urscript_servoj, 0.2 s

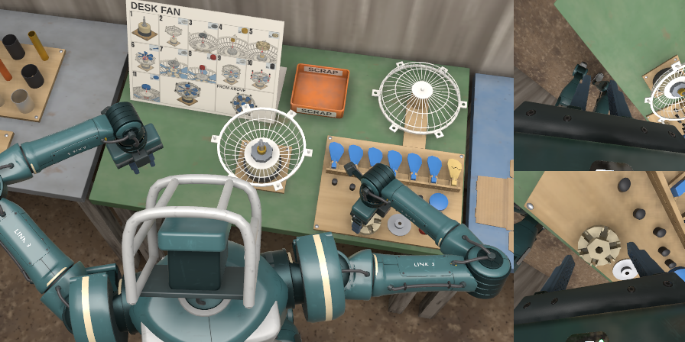R joints 107 102 -126 131 -106 78 -9, 266 -396 47, 0 -1 -100, 67 -75 1, 88. L joints 117 37 -106 111 -70 83 -91, 406 125 228, 1 1 -100, 33 -94 0, 29. Torso joints 385. Base. Camera -296 -85 1574, 43 -3 -90, -15 -99 -4
servoj([1.8625, 1.7717, -2.2014, 2.2949, -1.8552, 1.3567, -0.1542]) # right
rq_move(52) # right
servoj([2.0480, 0.6378, -1.8541, 1.9319, -1.2204, 1.4560, -1.5833]) # left
rq_move(187) # left
set_torso([0.385])
set_base([0.000, 0.000, 0.0000])

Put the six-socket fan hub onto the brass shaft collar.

servoj([1.8006, 1.7479, -2.1910, 2.2741, -1.8618, 1.3017, -0.1421]) # right
servoj([2.0501, 0.6379, -1.8528, 1.9311, -1.2181, 1.4581, -1.5840]) # left
set_torso([0.383])
